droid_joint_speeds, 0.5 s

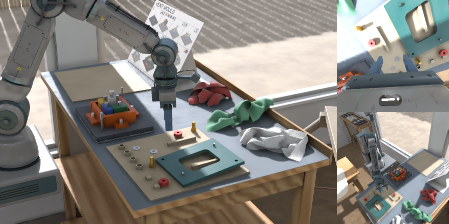R joints 18 19 -13 103 7 57 -12, 493 -221 953, 5 1 -100, -36 -93 -2, 58. Torso joints 427. Base. Camera -125 -1539 1674, 38 82 -43, 91 -43 0

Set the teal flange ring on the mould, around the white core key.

[0.27, 0.26, 0.13, -0.29, 0.02, 0.00, -0.82, 0.47, 0.000, 0.000, 0.000, 0.000]
